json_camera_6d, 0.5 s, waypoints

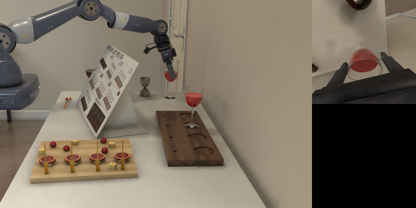R 74 -143 1780, 29 90 32, -7 -31 95, 88. Base. Camera 1348, 3 -95 -31
{"arm": {"position": [0.074, -0.143, 1.780], "rotation": [-0.955, 0.294, 0.022, -0.074, -0.312, 0.947], "gripper": 0.088}, "base": [0.000, 0.000, 0.000]}

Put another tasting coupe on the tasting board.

{"arm": {"position": [0.075, -0.146, 1.778], "rotation": [-0.955, 0.294, 0.023, -0.074, -0.313, 0.947], "gripper": 0.055}, "base": [0.000, 0.000, 0.000]}
